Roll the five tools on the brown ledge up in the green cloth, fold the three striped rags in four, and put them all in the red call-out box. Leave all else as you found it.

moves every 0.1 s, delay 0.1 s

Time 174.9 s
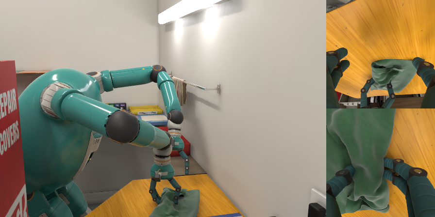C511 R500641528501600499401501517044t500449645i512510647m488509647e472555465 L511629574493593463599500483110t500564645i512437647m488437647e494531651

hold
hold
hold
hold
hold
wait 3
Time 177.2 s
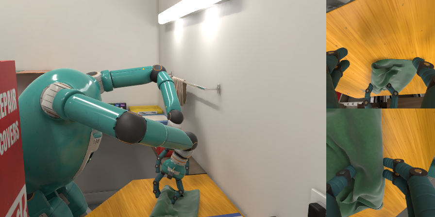C511 R499635528458590507411457516044t500449645i512510647m488509647e477557472 L511629574493593463599500483110t500564645i512437647m488437647e494530651

R502497500502500510500
R502497499502500511500
R502496499502500511500
R502496500501500511500
R502497500501500511500
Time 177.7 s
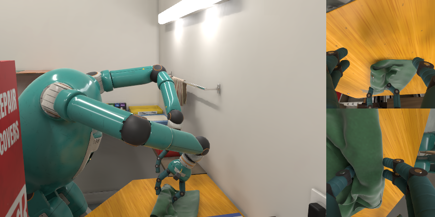C511 R500633528440579510422439514044t500449645i512510647m488509647e480560478 L511629574493593463599500483110t500564645i512437647m488437647e494531651

R502498500501500510500
R502498500501500509500
R502498499502500509500
R501498499501499507500
R500499500501499505500
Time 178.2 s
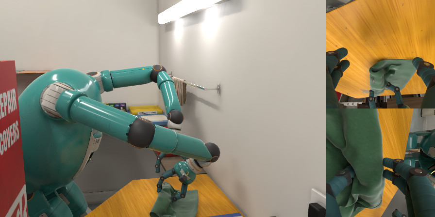C511 R500631528427567513434425512044t500449645i512510647m488509647e483565486 L511629574493593463599500483110t500564645i512437647m488437647e494530651

hold
hold
hold
hold
hold
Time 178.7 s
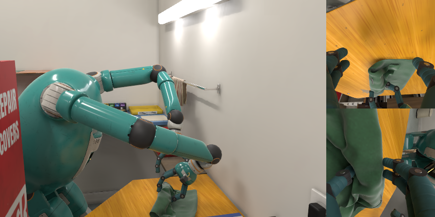C511 R500631528425564512436423510044t500449645i512510647m488509647e484566488 L511629574493593463599500483110t500564645i512437647m488437647e494531651

hold
hold
hold
hold
hold
hold
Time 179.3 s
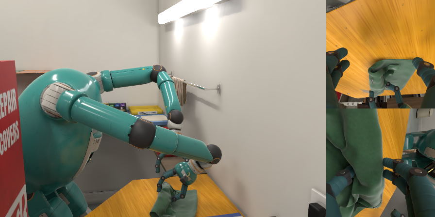C511 R500631528425564512436424511044t500449645i512510647m488509647e484566488 L511629574493593463599500483110t500564645i512437647m488437647e494531651

hold
hold
hold
hold
hold
hold
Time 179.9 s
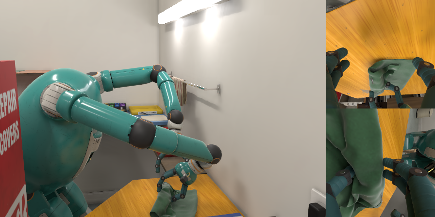C511 R500631528425564512436424511044t500449645i512510647m488509647e484566488 L511629574493593463599500483110t500564645i512437647m488437647e494531651

hold
hold
hold
hold
hold
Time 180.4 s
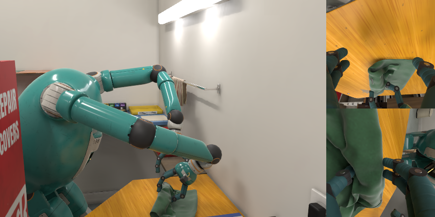C511 R500631528425564512436424511044t500449645i512510647m488509647e484566488 L511629574493593463599500483110t500564645i512437647m488437647e494531651

hold
hold
hold
hold
hold
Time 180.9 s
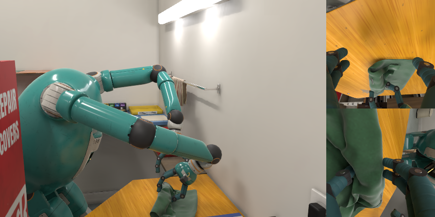C511 R500631528425564512436424511044t500449645i512510647m488509647e484566488 L511629574493593463599500483110t500564645i512437647m488437647e494531651

hold
hold
hold
hold
hold
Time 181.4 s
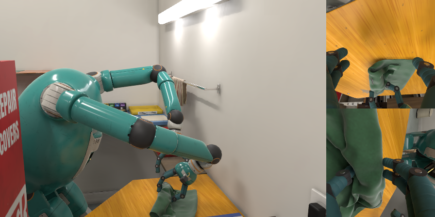C511 R500631528425564512436424511044t500449645i512510647m488509647e484566488 L511629574493593463599500483110t500564645i512437647m488437647e494531651

hold
hold
hold
L496497498500499497500t500495500i500502500m500501500
L491494495500499494500t500487500i500511500m500510500
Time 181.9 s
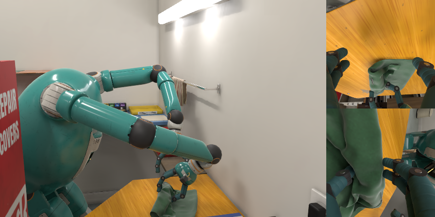C511 R500631528425564512436424511044t500449645i512510647m488509647e484566488 L511629574493593463599500483110t500564645i512437647m488437647e494531651

R500499500 L486491490501500492500t500487500i500512500m500511500
L483491488501500490500i500512500m500511500e494461466
L484491488500499489500t500496500i500512500m500511500e492465464
L484494489501500491500t500497500i500512500m500511500e496484478
L485495487501500491500t500495500i500505500m500511500e502502495
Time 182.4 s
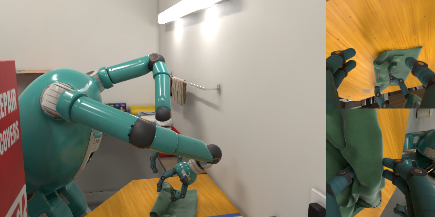C511 R500631528425564512436424511044t500449645i512510647m488509647e484566488 L504625569509593464597485484082t500551645i512452647m488451647e491514638

L488496484500499489500t500493500i500505500m500505500e505517502
L491497481500499486500t500491500i500504500m500504500e506521496
L494498478500499485500t500501500i500502500e505518486
L495501477501498486500t500495500i500508499m500508499
L497505477502498486500t500498500i500501500m500501500
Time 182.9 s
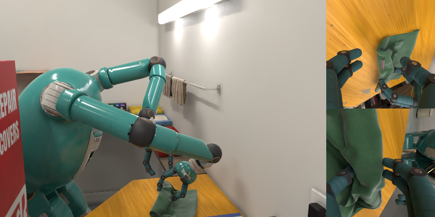C511 R501631528425565512436424511044t500449645i512510647m488509647e484565488 L498623560530589465592463484065t500543645i512461647m488461647e493520634

L500503475501498486500t500490499i500505499m500505499
L500506475501498487500t500498500i500498500m500497500e497516464
L500507477501498488500e495514465
L501506482501499491500e494512472
L501505487501499494500
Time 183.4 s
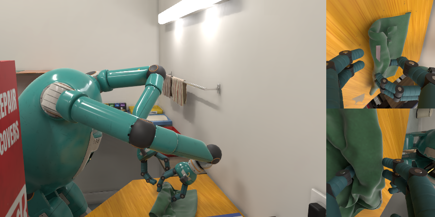C511 R500631528425564512436424511044t500449645i512510647m488509647e484566488 L498626547552580468581443487058t500538645i512464646m488463646e492530616

L501503494
L500501499500500499500
hold
hold
Rt500507500i500494499m500493499
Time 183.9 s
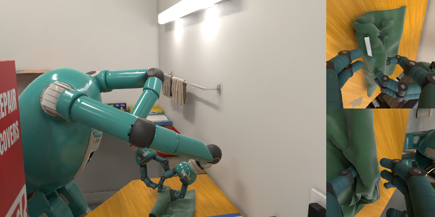C511 R500631528425564512436424511036t500453645i512507646m488507646e484565488 L499627544556577470577438487059t500539645i512463646m488462646e491532611

Rt500506499i500494499m500494499
Rt500505500i500500503m500500502
Rt500504501i500501503m500501503
Rt500504501m500502502
Rt500504500
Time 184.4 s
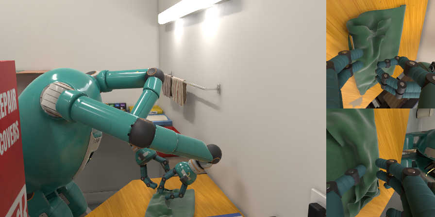C511 R500631528425564512436424511016t500466645i512500646m488500646e484565488 L499627544556577470577438487059t500539645i512463646m488462646e491532611

Rt500505500 L501501499
Rt500505500 L502502498
Rt500505500 L502504498
Rt500505500 L502504498
Rt500505500 L502504497
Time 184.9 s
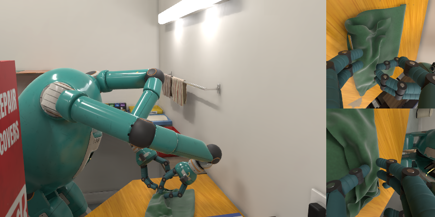C511 R500631528425564512436424511010t500473646i512500647m488500647e484565488 L499628543556577470577438487059t500539645i512463646m488462646e491533610

Rt500505500 L502504497
Rt500505500 L502504497
Rt500505500 L503504497
Rt500505500 L503504497
Rt500505500 L503504497
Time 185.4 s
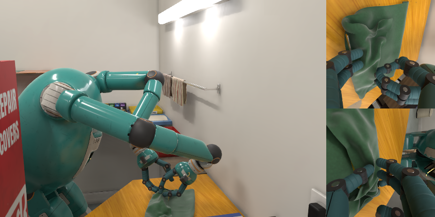C511 R500631528425564512436424511002t500481646i512500647m488500647e484565488 L501630542556577470578438487059t500539645i512463646m488462646e491535610

Rt500505500 L502504498
Rt500505500 L502505498
Rt500505500 L503504497
Rt500505500 L503504497
Rt500505500 L502504497
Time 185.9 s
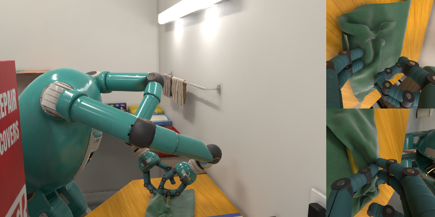C511 R500631528425564512436424511000t500488646i512500647m488500647e484565488 L502632540556577470578438487059t500539645i512463646m488462646e491538609

Rt500506500 L502504497
Rt500506500 L503505497
Rt500507499 L500500501i500498501
Rt500504498i500497499m500497499 Li500496501
Rt500507496i500494497m500494497 Li500496501m500497501
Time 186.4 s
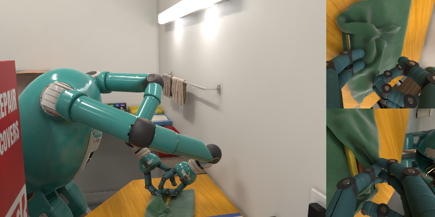C511 R500631528425564512436424511000t500493647i512502648m488502647e484565488 L503633539556577470578438487058t500539645i512464646m488464646e491539608

Rt500510495i500491496m500491496 Lm500499500
Rt500511495i500491496 Lm500499500
Li500496501
hold
hold
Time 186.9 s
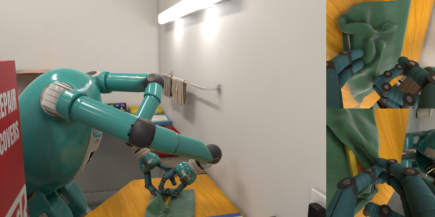C511 R500631528425564512436424511000t500495646i512501647m488501647e484565488 L503633540556577470578438487059t500539645i512463647m488462647e491539609

L495495505t500502500i500494500m500496500
L491489510t500511500i500484500m500487500
L490484514500500501500t500519500i500477499m500481500
L491484517500500503500t500517500i500484499m500484500
L494489520499501508500i500493500e505482524
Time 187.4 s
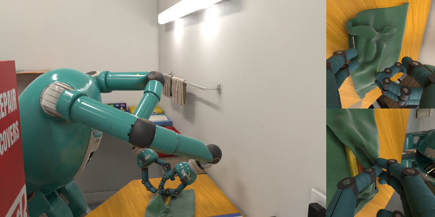C511 R500631528425564512436424511000t500495646i512501647m488501647e484565488 L500629543556577470578439487082t500549646i512449647m488451647e492535612

L497494522498501512500i500499500e505482530
L499496522498502514500e504485534
L500497521499502515500
L503498521499501515500
L506498521498501515500
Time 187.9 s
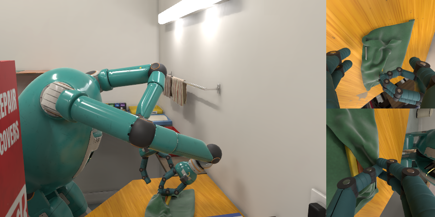C511 R500631528425565512436424511000t500495646i512501647m488501647e484565488 L498625555538586467589456486100t500559646i512442647m488442647e494526628

L509499521498502515500e496480520
L512499519499502515500e494475510
L515498516499501513500e495482507
L517498513498501511500e498495512
L515500510499501509500
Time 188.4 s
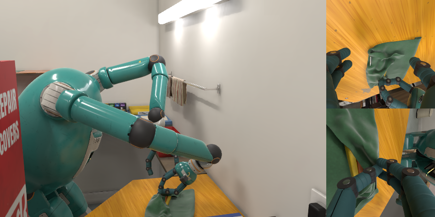C511 R500631528425564512436424511000t500495646i512501647m488501647e484565488 L502625565512592463597481485100t500559646i512442647m488442647e492517638

L512500508499501507500
L505501504499501505500e502511514
L502500502
L500500500
hold
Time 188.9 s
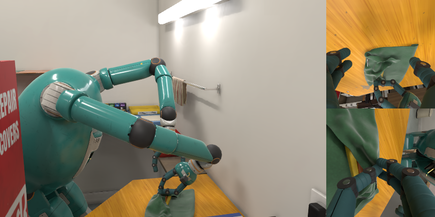C511 R500631528424564512437423511000t500495646i512501647m488501647e484566488 L507625569501592461598492483100t500559646i512442647m488442647e493521645

hold
hold
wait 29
R501500500500500499500
R503501499500500498500
R505502499499500496500
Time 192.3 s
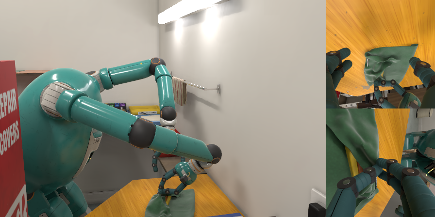C511 R500631528425565512436424511000t500495646i512501647m488501647e484565488 L507625569502592462598491483100t500559646i512442647m488442647e493521645

R506503499499500495500
R507503499499500495500
R508503499499500495500
R508504499499500494500
R507505499499500494500
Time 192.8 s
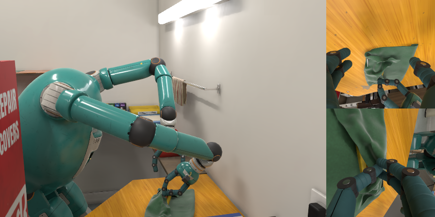C511 R504633527431571511430430512000t500495646i512501647m488501647e484564488 L507625569502592462598491483100t500559646i512442647m488442647e493521645

R507505499499500494500
R507505498499500494500
R507506498499500494500t500500499i500503500m500503500
R507506499499500494500
R506506499500500494500i500502499
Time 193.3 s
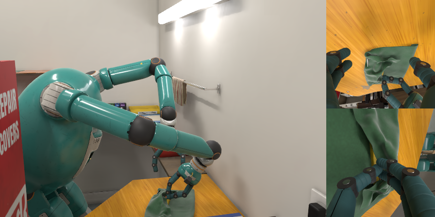C511 R508636526439579510422438513000t500494646i512502647m488502647e484563486 L507625569502592462598491483100t500559646i512442647m488442647e493521645

R505506499500500495500t500502499m500500499
R503505499499501496500t500503499i500499499m500499499
R503503500499500497500t500503499m500498499
Rt500503499i500498499
hold
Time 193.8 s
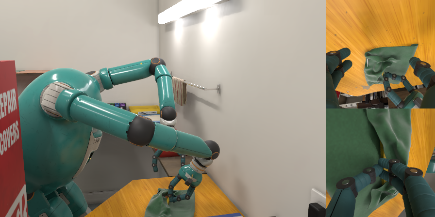C511 R511639526446584509418445514000t500495645i512504647m488504646e483563485 L507625569502592462598491483100t500559646i512442647m488442647e493521645

hold
Ri500499499m500499499
R501499500t500498500i500503500m500503500
R502499500500501500500t500491500i500509500m500509500
R502498500t500487500i500513500m500513500
Rt500488500i500511500m500511500
R501499500
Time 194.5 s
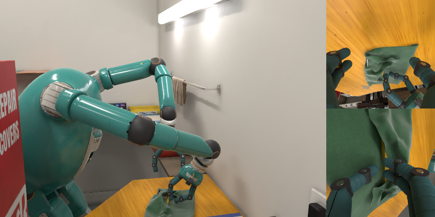C511 R512638526446584509417445514010t500485645i512513646m488513646e483562485 L507625569502592462598491483100t500559646i512442647m488442647e493521645

R501499499
R501499500
R501499500
hold
hold
hold
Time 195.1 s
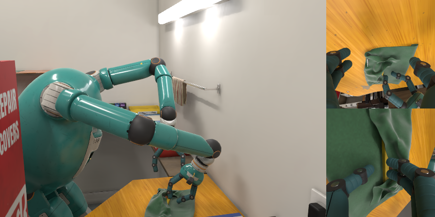C511 R512637526446584509417445514020t500481645i512517646m488517646e484562486 L507625569502592462598491483100t500559646i512442647m488442647e493521645

R504497498500500496500
R507494497499500493500
R508492496499500491500
R508492496499500491500
R509492496499500492500
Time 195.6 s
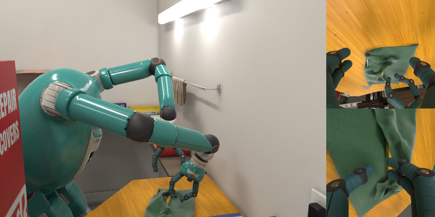C511 R515635525455589508412455515020t500480645i512517646m488517646e483559482 L507625569502592461598491483100t500559646i512442647m488442647e493521645

R508493497499500493500
R504495499499500495500
hold
hold
hold
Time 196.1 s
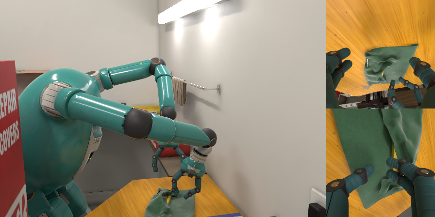C511 R518633524464593507408463515020t500480645i512517646m488517646e482556479 L507625569502592462598491483100t500559646i512442647m488442647e493521645

R501500498500497500500t500491500i500510500m500510500 L502501498501503500500t500490500i500508500m500508500
R501500496500494498500t500488500i500513500m500513500 L504501497502506499500t500486500i500511500m500512500
R502500495501491497500 L507502495502509499500i500511500m500512500
R503499493501488496500 L509502493502512498500i500512500m500512500
R503499492501485496500 L510503492503514498500i500512500m500512500
